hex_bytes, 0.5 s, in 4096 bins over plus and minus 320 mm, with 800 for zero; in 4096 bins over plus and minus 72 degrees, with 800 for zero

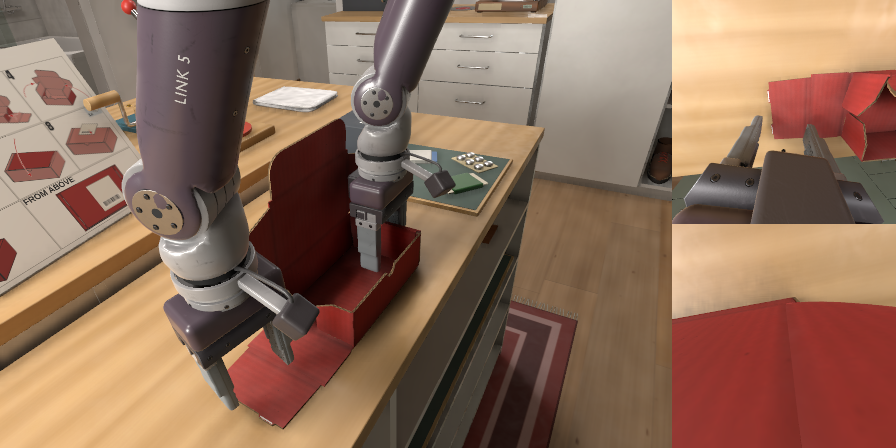R 42 375 522, -1 100 0, 54 1 84, 64. L -110 359 299, 4 100 7, 73 -8 68, 60. Base. Camera 407, -4 53 84, 100 7 0

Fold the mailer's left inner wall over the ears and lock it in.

8007FB83480080080050D80D8098868167FB6D25D9800800800
